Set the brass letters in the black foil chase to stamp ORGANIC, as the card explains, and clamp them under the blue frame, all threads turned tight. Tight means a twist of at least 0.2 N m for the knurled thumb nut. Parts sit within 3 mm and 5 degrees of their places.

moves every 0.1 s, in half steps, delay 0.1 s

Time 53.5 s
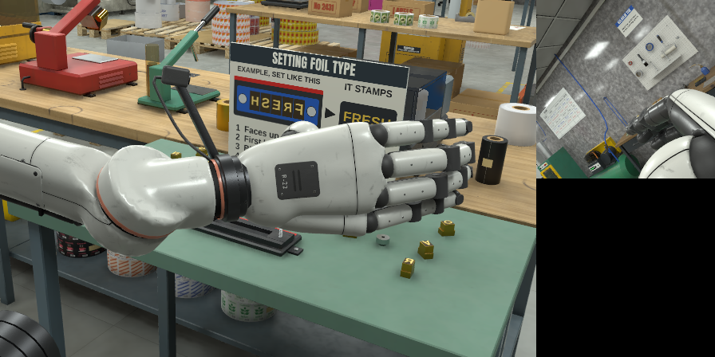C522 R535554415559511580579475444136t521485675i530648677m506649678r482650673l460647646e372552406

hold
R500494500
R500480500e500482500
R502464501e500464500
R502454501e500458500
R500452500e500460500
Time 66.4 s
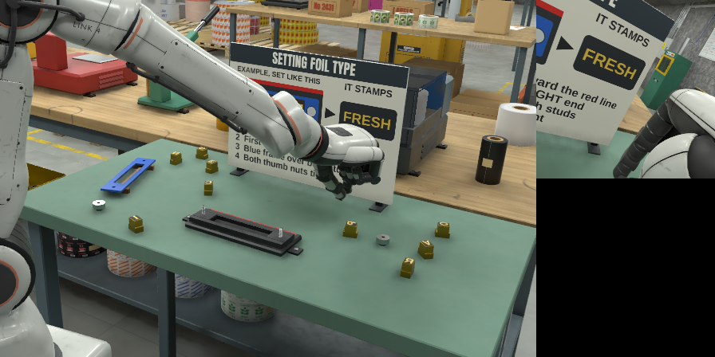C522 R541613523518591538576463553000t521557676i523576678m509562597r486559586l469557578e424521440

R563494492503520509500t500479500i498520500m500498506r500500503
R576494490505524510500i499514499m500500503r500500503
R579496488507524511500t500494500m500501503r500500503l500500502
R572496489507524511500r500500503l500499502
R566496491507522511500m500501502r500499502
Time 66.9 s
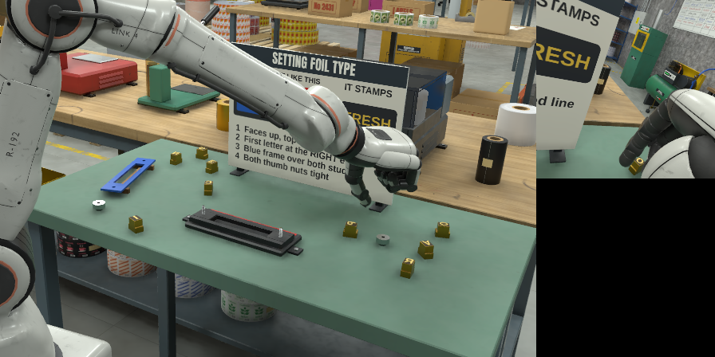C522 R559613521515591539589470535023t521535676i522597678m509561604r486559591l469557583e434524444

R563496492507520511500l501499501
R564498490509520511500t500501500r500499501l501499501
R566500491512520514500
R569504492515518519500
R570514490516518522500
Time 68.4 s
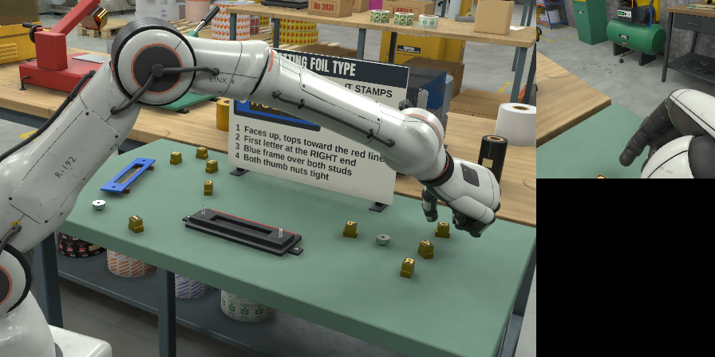C522 R591622517500582558600500499022t521536677i522598678m509562605r486557593l470555585e464540449

R497512516500512500500
R496516520500518500500
R496514522500520500500
R497518524499516498500
R499524525499510498500t500503500i500498500
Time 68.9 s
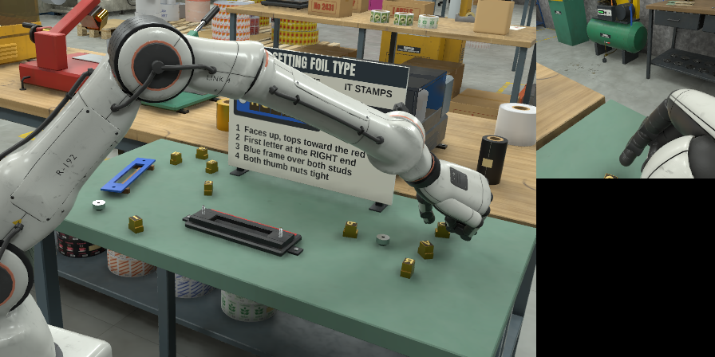C522 R592625521507581558599501488022t521536677i522598678m509562605r486557593l470555585e463540452

R498524520500506500500t500505500i500496500
R500518515
R500508508t500504500i500496500
R498502501t500504500i500496500
Rt500504500i500496500
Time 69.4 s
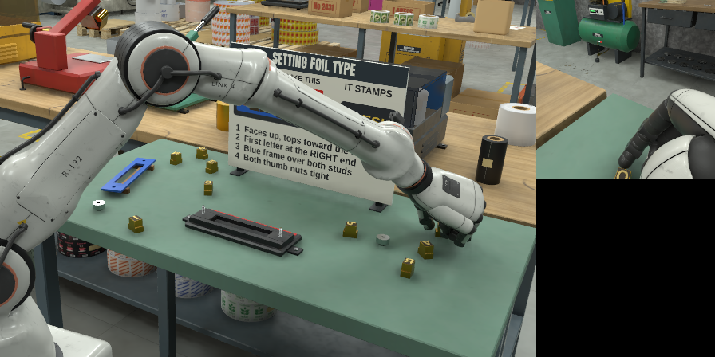C522 R592631526510582557598500483015t521542677i522593678m509562605r486557593l470555585e464542455

Rt500504500i500496500
Rt500504500i500495500
Rt500504500i500495500
Rt500504500i499500500
Rt500502499i500497499
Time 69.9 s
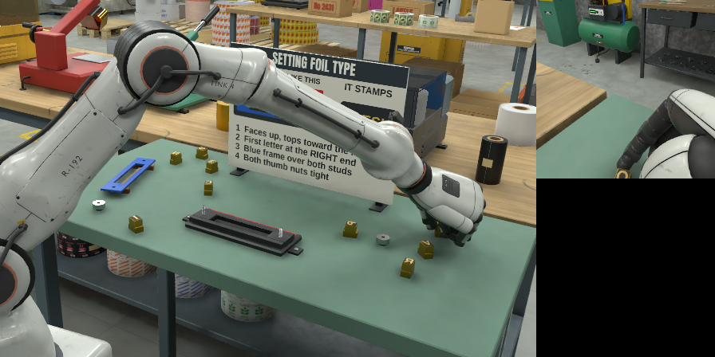C522 R592631526510582557598500482007t522547677i522588679m509562606r486557593l470555585e464542455

R496494499t500507497i501491497m500500497r500500498l500500498
R496474499497494497500t501512496i503485495m500499495r500500496l501501496
R490450499495488494500t501514496i502485495r500500496
R470432495491480489500m500500495r500500496l501501496
R448432491488476484500i502486496m500500495r500500496l501501497
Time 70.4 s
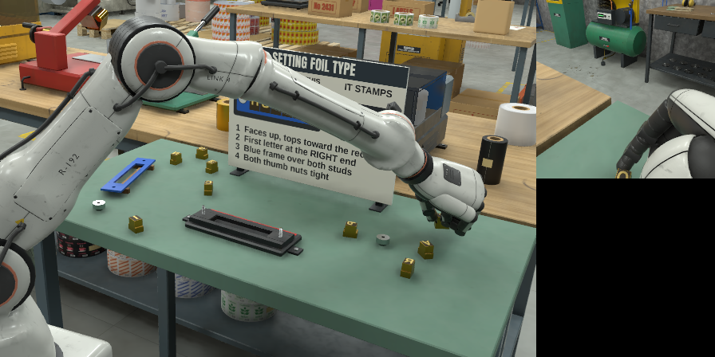C522 R591624525509583555599497489004t521548676i522586678m509561601r486557590l470556581e462541454

R432444490488474484500t502514496r499500496l501501497
R424464489490474484500m500500496r499501496l500501497
R426480490490476486500m500500496r500501496l500500497
R426490488491478489500m500500496r500501496l500501497
R426494488493476489500m500500496r500501496l500501497
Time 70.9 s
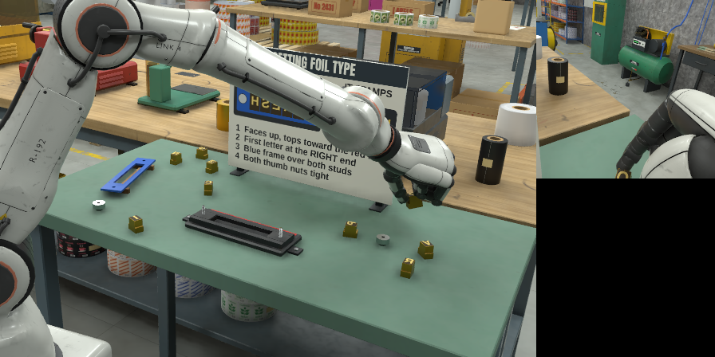C522 R572614522511587548597481512005t521548676i522586678m510562594r486558583l470558575e447529448

R426498488492474491500
R416498487492472493500m499501497r499502498l500501498
R405500484494468494500
R399500482494462498500m500502498r499502499
R398500484494460505500
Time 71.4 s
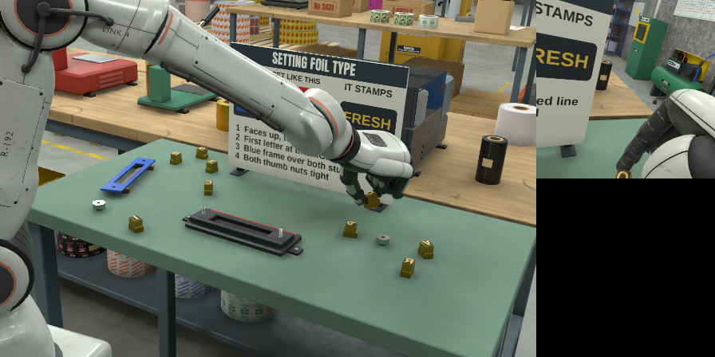C522 R549613519507590544589474538005t521548676i522586678m509563590r485560580l469559572e432523442

R407500484497462511500
R413500484499462516500
R421502486500462521500
R426504488499464523500
R430506489499466525500
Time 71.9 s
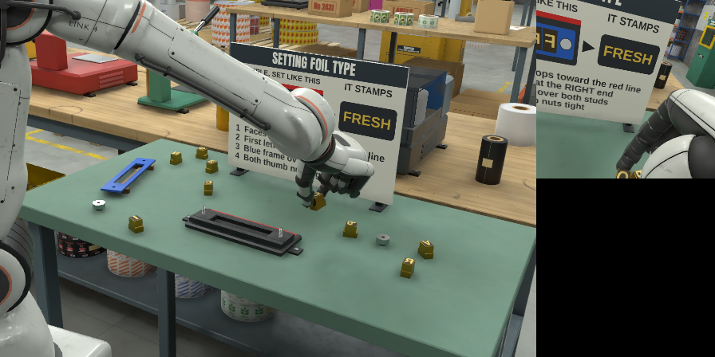C522 R524614515484590541573483566006t521548676i522586678m510564589r485561579l469559572e424521437

R435508489498468527500
R438514490498468527500
R446518492499472525500
R462524495498476520500
R476526497499482516500
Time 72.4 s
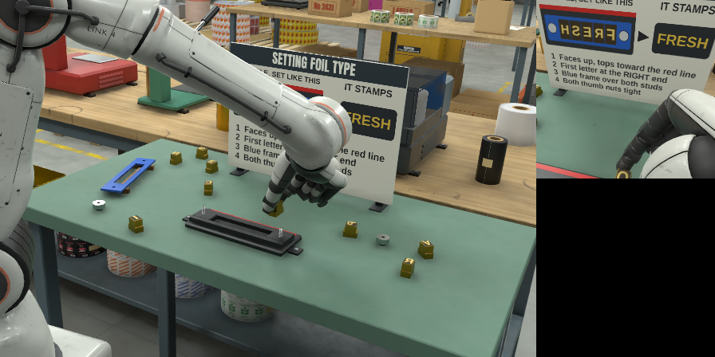C522 R507617512457585532554496584006t521548676i522586678m510564589r485561579l469559572e430522438

R488518498499490510500
hold
hold
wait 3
R500500500
R499500502
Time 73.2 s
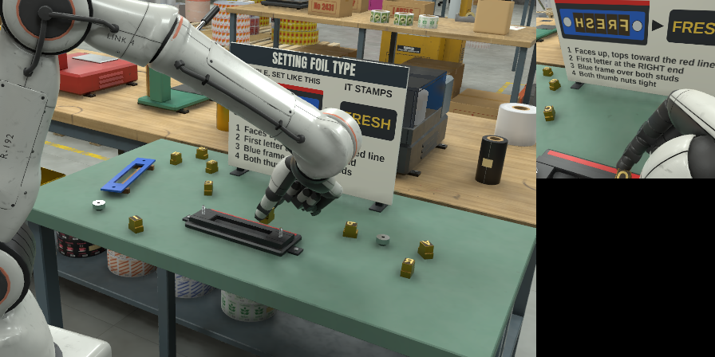C522 R504620511450582528549500587006t521548676i522586678m510564589r485561579l469559572e435524440

hold
hold
hold
R495500496500502500500
R491504495500504500500
R492510498500504500500
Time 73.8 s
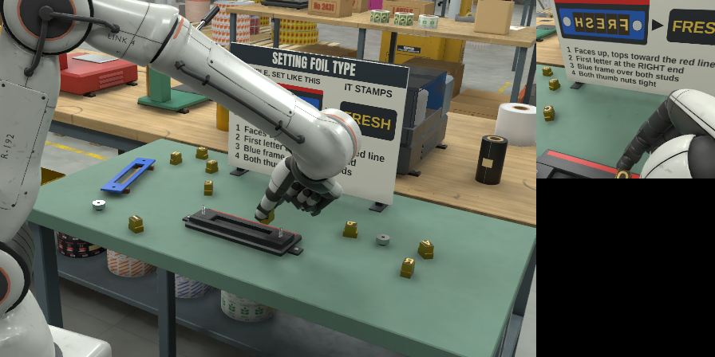C522 R504620512450582528549500587006t521548676i522586678m510564589r485561579l469559572e435524440

R496514499
R498516499t503515496i502487496
R500516500
R498516499
R498512499
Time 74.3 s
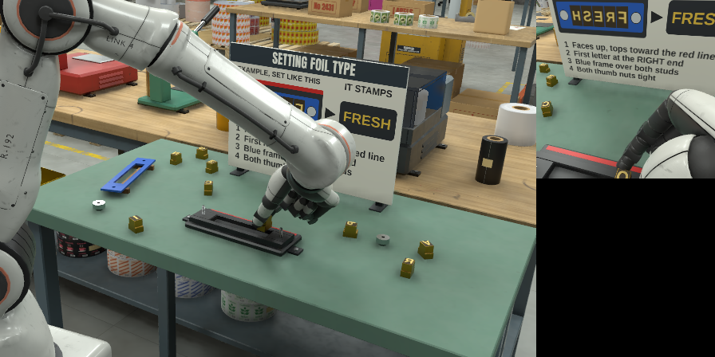C522 R503624511451582529551500586006t522548676i522586678m510564589r485561579l469559572e436524440

R498510499
R500510500
R501508498
R503504497
R503502497
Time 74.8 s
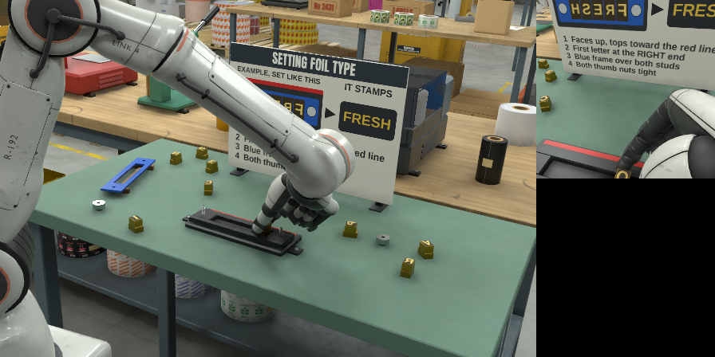C522 R503627511450582529551500586006t523548676i522586678m510564589r485561579l469559572e437524440

R501504498
hold
Rt500514496
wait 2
Rt500507498i501493498
R498502499t501500500i500499500
Rt500499500i500501500
Rt500498500i500502500
Rt500498500i500502500
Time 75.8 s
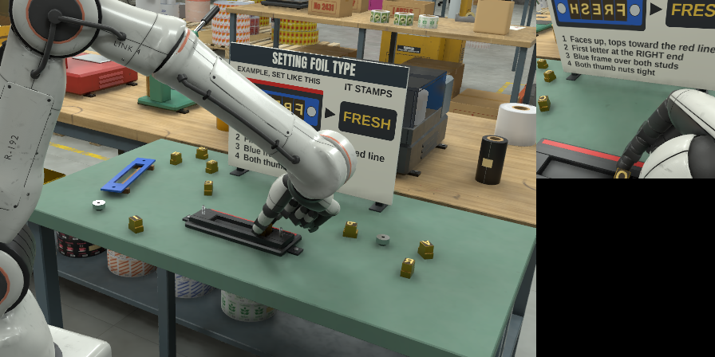C522 R504628511451582529551500586007t524547677i523587678m510564589r485561579l469559572e438524440

Rt499497500i499503500
Rt499490500i499510500m500498506r500500504l501498504
Rt497488500i498512500m500499506r500498505l500498504
Rt497488500i499512500m499498511r500497510l501497508
R498496499t498497500i499503500m499500506l500499505
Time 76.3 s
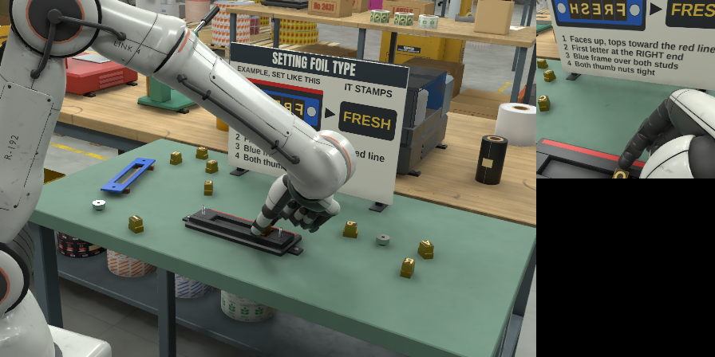C522 R504628511451582529551500586020t523538676i522596678m510563593r485560583l469558575e438524440

R498478499501500498500t499502500i500498500m499501506r500500505l501500504
R498460499500500494500t500503500i500496500m500500503r500500503l501500502
R501454498499502483500m500500503r500500503l501500502
R503458497497504474500m500500503l500500502
R509462492497504468500m500500503r500499502l500500502
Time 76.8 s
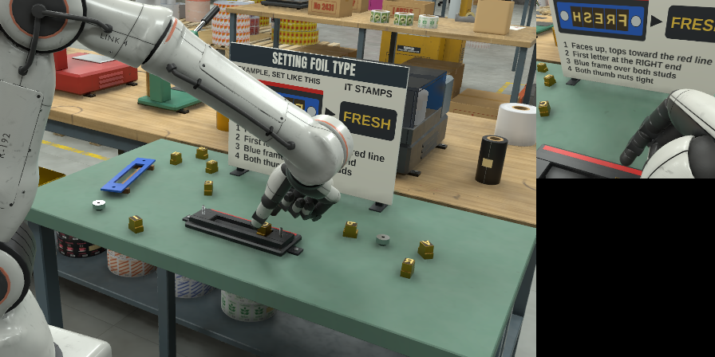C522 R504623511454584529551498586023t521536676i521598678m509562601r486558591l469556582e432523439

R516468488498504464500m500500503
R522474488498506464500l501499501
R526478485498506464500l501499501
R530484484498504464500i500499500
R535488481498504464500
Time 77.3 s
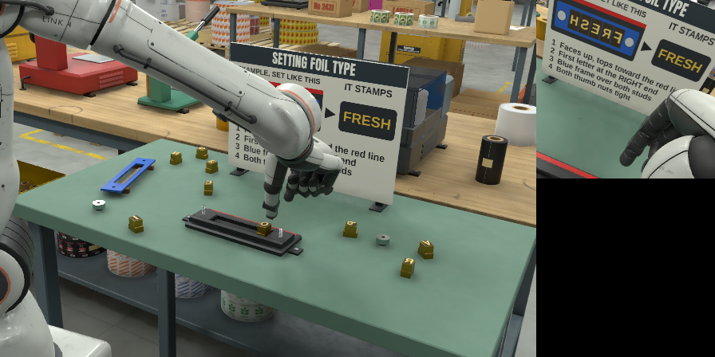C522 R510615508483594529552484584022t521536676i521598678m509562605r486557594l469556584e416520435

R540492479496506465500
R547494477496506465500
R563496471496506465500
R577500467494504471500
R588500464492502485500
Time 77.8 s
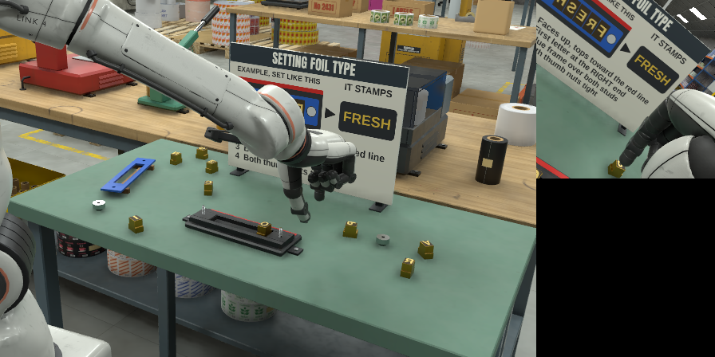C522 R526612502520595526547468582022t521536676i522597678m509562605r486557594l470555585e412519434

R595500464489502497500
R596500466486502510500
R595500468483500520500
R595504468480500525500
R586510470480500525500
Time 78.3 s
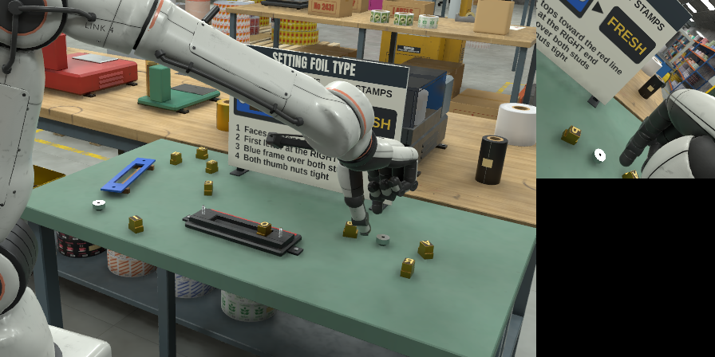C522 R551612492517597515548479585022t521536676i522597678m509562605r486557594l470555585e433523437

R568520477482502519500
R547528483486502512500
R523518492492500506500
R507504498
hold
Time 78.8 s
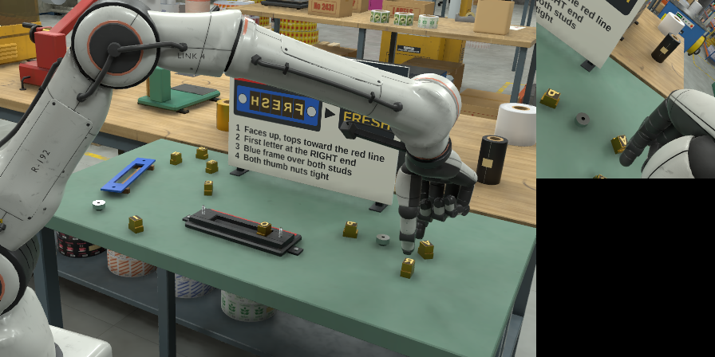C522 R567618485500600501550500586022t521536676i522597678m509562605r486557594l470555585e456533439

hold
R494516505501496498500
R493532508501492498500
R493544510500492500500
R494542506500494500500t500502500i500497500
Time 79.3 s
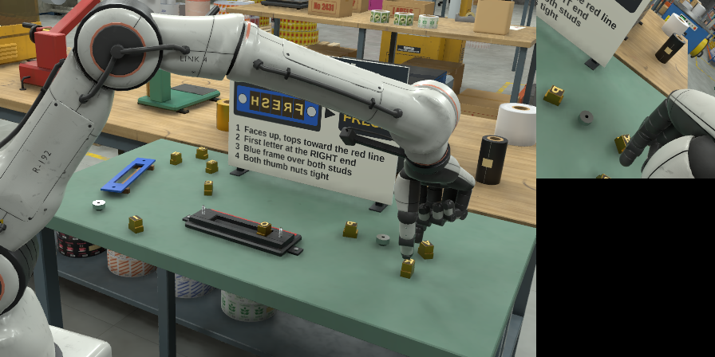C522 R567621486500600500548500588022t521536676i522597678m509562605r486557594l470555585e457534440

R495536503500496500500t500504500i500495500
R496524501
R498512501t500504500i500495500
Rt500503500i500495500
Rt500503500i500495500
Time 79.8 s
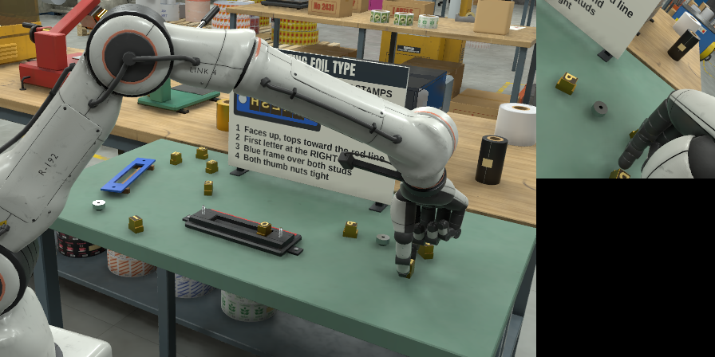C522 R566630487500600500545500590016t522540676i522593678m509562605r486557594l470555585e459535440

Rt500503500i500494500
Rt499504500i500494500
Ri500494500
Rt500504500i500500499
Rt501504499i501494498m500500499r500501499l500500499
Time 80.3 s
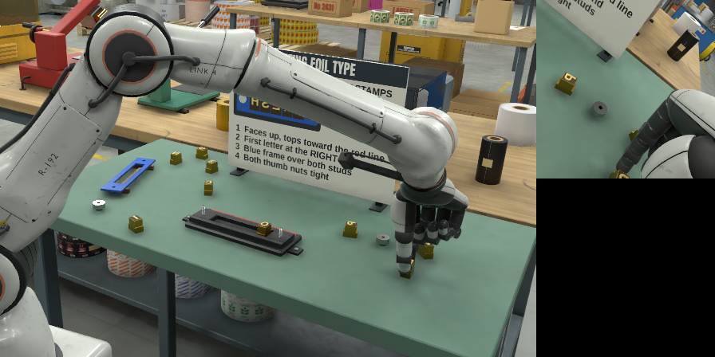C522 R566630487500600500545500589008t521544677i522585679m509562605r486557594l470555585e459535440

R498496499501500498500t501510497i502489496m500500496r500500496l501501497
R496480499502500492500t502514496i503484495l501501496
R490462499504500487500m500500495r500500496l501501496
R478450504509500478500m500500495r500500496l501501496
R467446507511502470500t501514496r500501496
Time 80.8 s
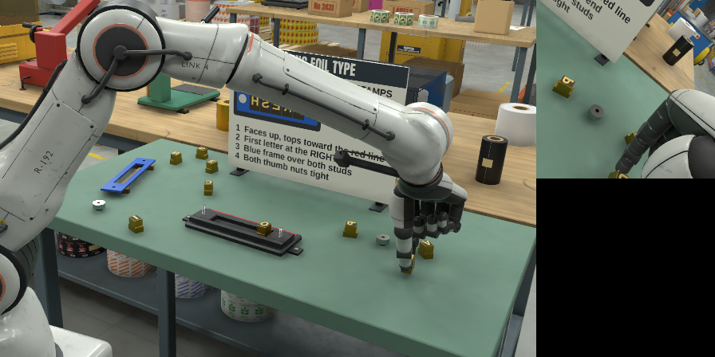C522 R566626487505600502545496589006t522545676i523583678m509562601r486557590l470556580e455533440

R453452511512502466500m500500496r500501496l500501497
R443462516514500467500m500500496r500501496l500501497
R436476518516500469500
R432484519517500472500t502514496m500500496r500501496l500501497
R422490524516500476500
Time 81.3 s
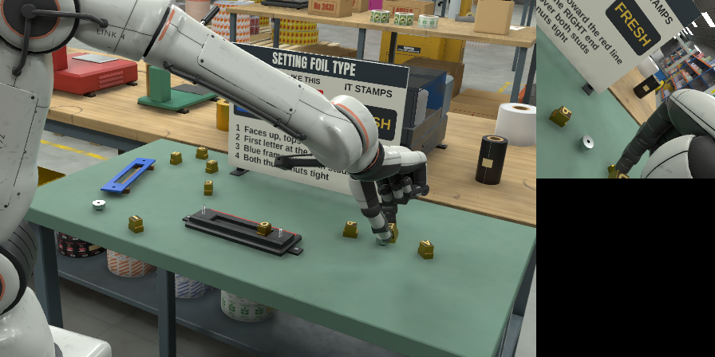C522 R556616491532594513541474587006t521545676i523583678m509563595r486558584l470558576e431522436

R414494528517500480500m500501496r500501497l500501498
R406498534513498491500m500501497r499502498
R403500537510498503500
R411498540504498514500
R419496538497498522500
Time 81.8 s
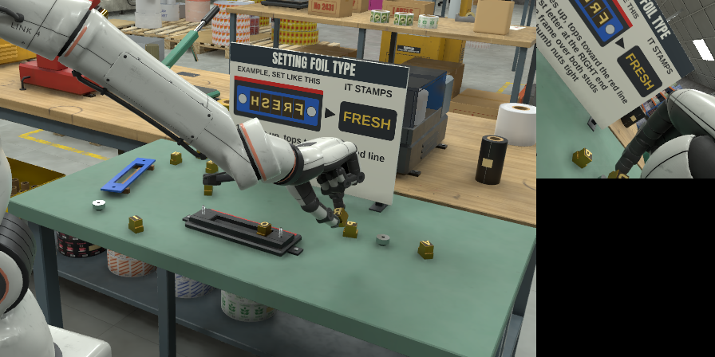C522 R531614500548584525536455582007t522546676i523583678m509564590r486560580l469559573e408519433

R436494533494498525500
R448496526492498525500
R458498523491498524500
R462498522489498524500
R464498523486500525500
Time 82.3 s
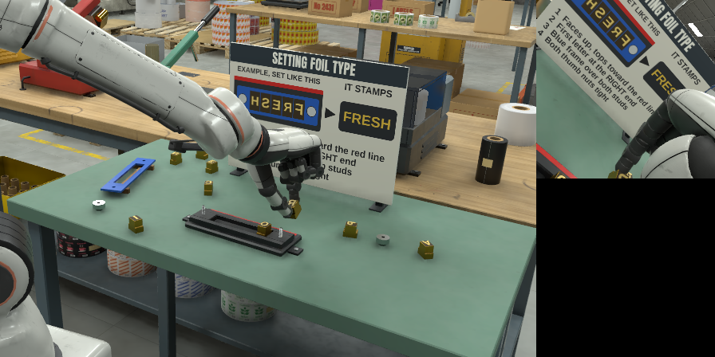C522 R513614508530593521543468584007t522546676i523583678m509564589r485560580l469559573e399520429

R462502522486500525500
R460506523484500524500
R460510521482500524500
R469516518483500520500
R479520513487500517500
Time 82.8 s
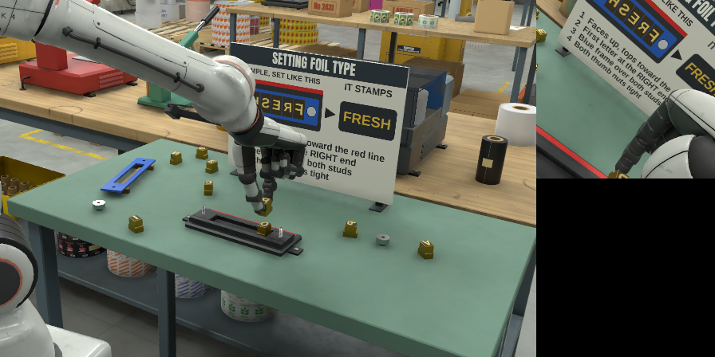C522 R501616513508599506548491587007t522546676i523583678m509564589r485560580l469559573e402520429

R490514505
hold
R499498498500500500500
hold
hold
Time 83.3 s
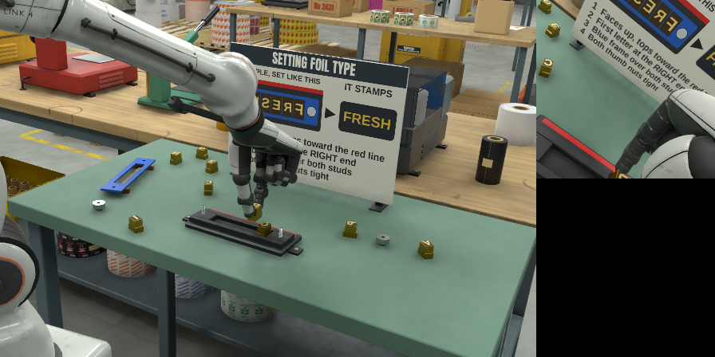C522 R498619514500600500549500587007t522546676i523583678m509564589r485560580l469559573e406519431

R504500501500506500500
R506504502500510500500
R504510501t502515496i501487496r500502499
R501516498
R501520498
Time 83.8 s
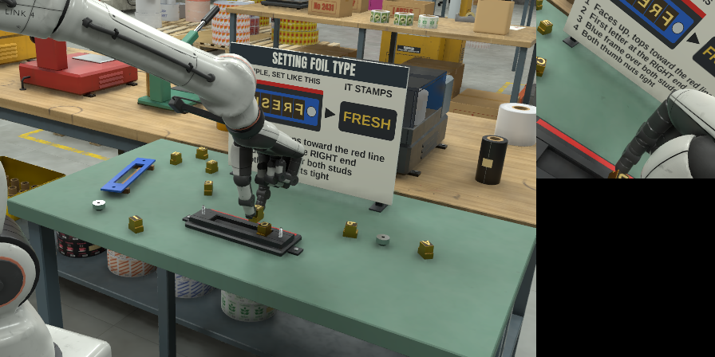C522 R499620515500600500552500585007t522546676i523583678m509564589r485560580l469559573e406519431

R500520500
R500516500
R498512499
R498510499
R501510498
